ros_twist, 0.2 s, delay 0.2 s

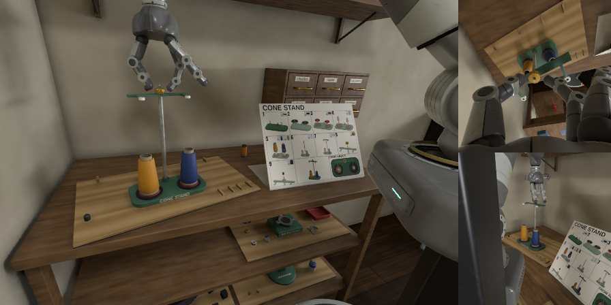R 703 -101 1111, 0 0 -100, -95 -31 0, 36, tips 0 -31 176, 30 119 162, 0 29 178, -30 124 157. Base. Camera 347 447 1170, 24 -89 -38, -96 -28 5

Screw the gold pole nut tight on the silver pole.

twist: {linear: {x: 0.001, y: -0.003, z: -0.002}, angular: {x: -0.01, y: 0.00, z: 1.91}}
gripper: {position: 0.037}
thumb: {thumb_x: 0.000, thumb_y: 0.000, thumb_z: 0.000}
index: {index_x: 0.000, index_y: 0.009, index_z: -0.010}
middle: {middle_x: 0.000, middle_y: 0.000, middle_z: 0.000}
ring: {ring_x: 0.000, ring_y: 0.000, ring_z: 0.000}
cmd_vel: {linear: {x: 0.000, y: 0.000}, angular: {z: 0.00}}
